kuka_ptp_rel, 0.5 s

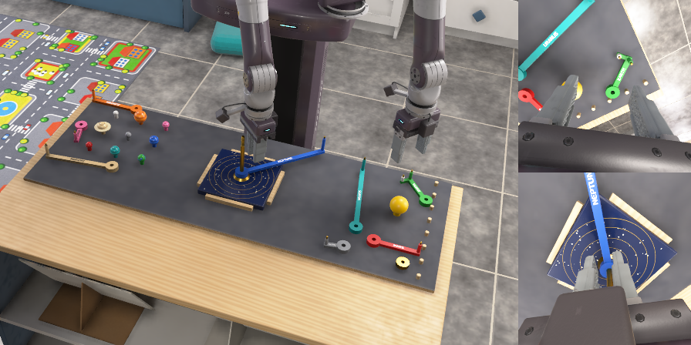R joints -37 55 22 75 0 27 -98, 417 84 87, 0 0 -100, 71 70 0, 22. L joints 42 35 30 95 -1 19 7, 336 441 139, 0 0 -100, -75 67 0, 66. Torso joints 740. Base. Camera 1633 442 1156, -72 -20 -67, -31 95 5

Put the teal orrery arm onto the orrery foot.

R: PTP_REL {A1 0.61, A2 -10.95, A3 -1.25, A4 6.31, A5 -0.11, A6 5.79, A7 7.60}
L: PTP_REL {A1 -7.74, A2 6.08, A3 -1.68, A4 -6.51, A5 0.45, A6 2.07, A7 55.22}
L: GRIP(52.0)
